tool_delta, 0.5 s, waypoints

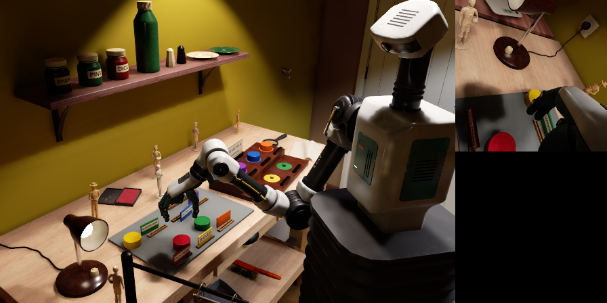R -127 676 1000, 0 100 1, -99 0 -15, 67, tips 15 5 124, 23 88 125, 7 88 125, -10 40 66, -22 39 60. Base. Camera 1684, 1 42 91, 100 -2 0

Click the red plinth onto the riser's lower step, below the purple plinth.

R497499597501500449499t500500500i500500500m500500500r500500500l500500500
